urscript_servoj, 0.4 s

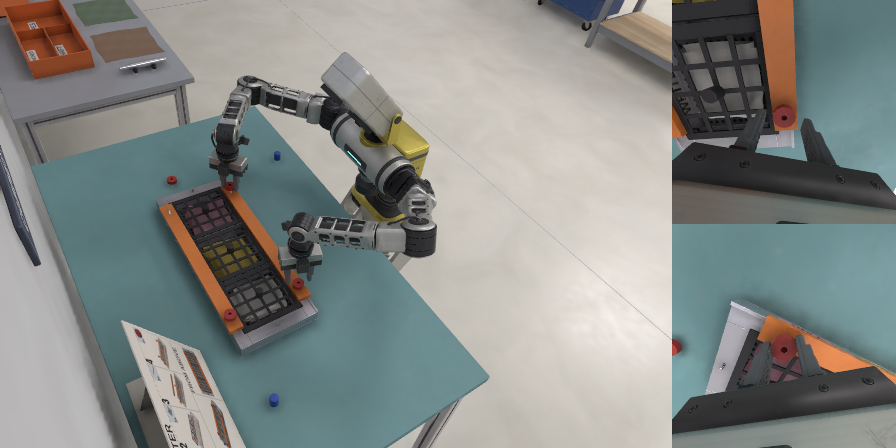R joints 94 51 -87 105 94 -96 -166, 435 -222 83, 0 0 -100, -64 76 0, 32. L joints 126 46 -126 105 -68 77 122, 434 223 98, 0 0 -100, -95 30 0, 50. Torso joints 353. Base. Camera 913 960 1267, -43 -54 -73, -84 54 9
servoj([1.6429, 0.8938, -1.5150, 1.8322, 1.6445, -1.6687, -2.8987]) # right
rq_move(180) # right
servoj([2.1990, 0.7985, -2.1908, 1.8349, -1.1917, 1.3380, 2.1223]) # left
rq_move(139) # left
set_torso([0.353])
set_base([0.000, 0.000, 0.0000])

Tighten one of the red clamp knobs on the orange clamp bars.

servoj([1.6367, 0.8943, -1.5181, 1.8337, 1.6389, -1.6620, -2.8982]) # right
rq_move(208) # right
servoj([2.1714, 0.8108, -2.1626, 1.8368, -1.2128, 1.3502, 2.2641]) # left
